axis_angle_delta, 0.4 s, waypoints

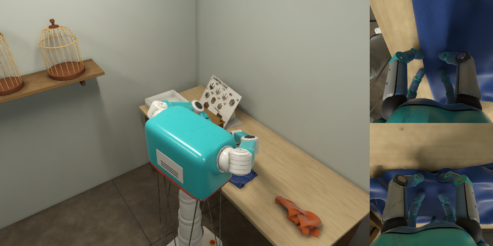R 459 37 19, 0 0 -100, -83 -56 0, 42, tips 0 -28 124, 28 0 123, 0 28 123, -28 0 123. L 309 35 13, 1 0 -100, 82 57 0, 41, tips 0 27 123, 27 0 123, 0 -27 123, -27 0 122. Base. Camera -723 -764 1353, 55 59 -59, 72 -69 -2

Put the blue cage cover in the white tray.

right position: 0.1 0.0 -0.3; rotation: 0.04 0.93 -0.37 0.1; gripper: 4.2; thumb: 0.0 0.0 0.0; index: 0.0 0.0 0.0; middle: 0.0 0.0 0.0; ring: 0.0 0.0 0.0
left position: 0.0 0.1 -0.3; rotation: 0.46 0.89 -0.01 0.6; gripper: 4.2; thumb: 0.0 0.1 0.1; index: 0.0 0.0 0.0; middle: 0.0 0.0 0.0; ring: 0.0 0.0 0.1
base: 0.0 0.0 0.0
